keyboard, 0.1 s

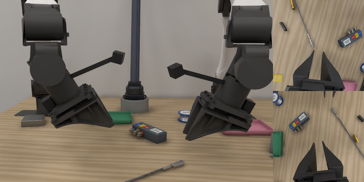R -60 186 555, 47 87 16, 22 6 -97, 24. L 111 204 530, -37 93 7, -1 -8 100, 26. Camera 1119, 0 21 98, 100 0 0

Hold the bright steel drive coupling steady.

R> d16 f11 s11 k3 e2 j3 L> a6 f7 s5 k1 q1 l3
